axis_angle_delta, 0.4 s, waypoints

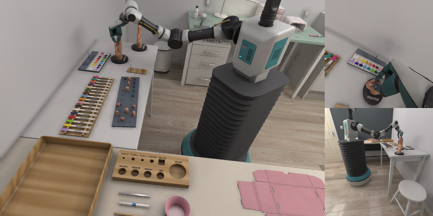R 547 -632 953, 2 7 -100, 68 -73 -4, 1, tips 14 34 124, 16 56 125, 7 45 63, -10 42 57, -22 41 51. Base. Camera 996 559 1516, -44 -60 -66, -85 53 8

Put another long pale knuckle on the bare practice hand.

position: 0.1 0.3 0.5; rotation: 0.68 0.73 0.04 0.1; gripper: 0.4; thumb: 0.1 -0.2 0.0; index: -0.1 0.5 0.0; middle: 0.0 -0.3 0.9; ring: 0.0 -0.2 0.8; little: 0.0 -0.2 0.5
base: 0.0 0.0 0.0
